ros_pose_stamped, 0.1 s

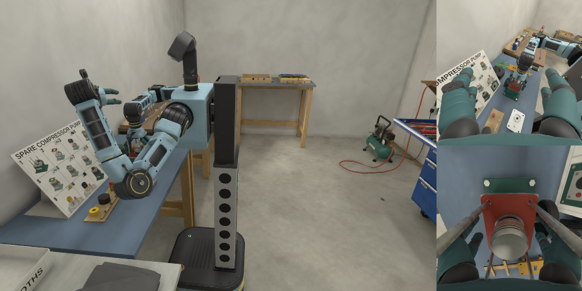R 344 -18 91, -1 0 -100, 100 1 -1, 95, tips 18 -56 131, 19 56 131, -19 55 131, -19 -56 131. L 345 241 420, 33 -87 -36, -90 -41 16, 112, tips 19 66 131, 19 -66 131, -19 -66 131, -19 66 131. Base. Camera -204 1111 667, 11 -90 -42, -99 -12 0
right_pose: {position: {x: 0.3440, y: -0.0178, z: 0.0910}, orientation: {x: -0.704, y: -0.710, z: 0.002, w: 0.003}}
right_gripper: {position: 0.0954}
right_thumb: {thumb_x: 0.0185, thumb_y: -0.0560, thumb_z: 0.1310}
right_index: {index_x: 0.0186, index_y: 0.0555, index_z: 0.1311}
right_middle: {middle_x: -0.0186, middle_y: 0.0554, middle_z: 0.1311}
right_ring: {ring_x: -0.0186, ring_y: -0.0557, ring_z: 0.1312}
left_pose: {position: {x: 0.3445, y: 0.2409, z: 0.4200}, orientation: {x: 0.717, y: -0.407, z: 0.436, w: 0.361}}
left_gripper: {position: 0.1117}
left_thumb: {thumb_x: 0.0186, thumb_y: 0.0661, thumb_z: 0.1310}
left_index: {index_x: 0.0186, index_y: -0.0661, index_z: 0.1310}
left_middle: {middle_x: -0.0186, middle_y: -0.0661, middle_z: 0.1310}
left_ring: {ring_x: -0.0186, ring_y: 0.0662, ring_z: 0.1310}
base: {forward: 0.0000, left: 0.0000, turn_left: 0.000}

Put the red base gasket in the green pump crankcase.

right_pose: {position: {x: 0.3441, y: -0.0180, z: 0.1005}, orientation: {x: -0.704, y: -0.710, z: 0.002, w: 0.003}}
right_gripper: {position: 0.0961}
right_thumb: {thumb_x: 0.0185, thumb_y: -0.0565, thumb_z: 0.1310}
right_index: {index_x: 0.0186, index_y: 0.0559, index_z: 0.1311}
right_middle: {middle_x: -0.0186, middle_y: 0.0566, middle_z: 0.1310}
right_ring: {ring_x: -0.0186, ring_y: -0.0565, ring_z: 0.1311}
left_pose: {position: {x: 0.3446, y: 0.2408, z: 0.4200}, orientation: {x: 0.717, y: -0.407, z: 0.436, w: 0.361}}
